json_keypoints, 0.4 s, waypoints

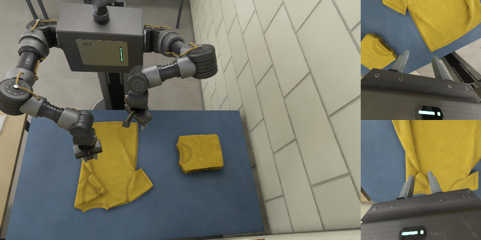R 552 -65 925, 12 -4 -99, -30 95 -8, 35. L 442 155 1081, 0 0 -100, -71 -70 0, 60. Base. Camera 926 159 2075, -44 17 -88, 7 99 15
{"right": {"points": [537.6, -59.6, 1043.8, 560.3, -90.5, 926.8, 543.6, -38.5, 922.7]}, "left": {"points": [442.1, 154.9, 1201.5, 413.7, 126.8, 1081.5, 470.3, 182.9, 1081.5]}, "base": [0.0, 0.0, 0.000]}

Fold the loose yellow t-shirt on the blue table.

{"right": {"points": [410.0, -147.0, 1039.5, 416.2, -174.2, 919.6, 411.0, -119.7, 919.5]}, "left": {"points": [442.2, 154.5, 1201.6, 413.8, 126.5, 1081.6, 470.4, 182.6, 1081.6]}}
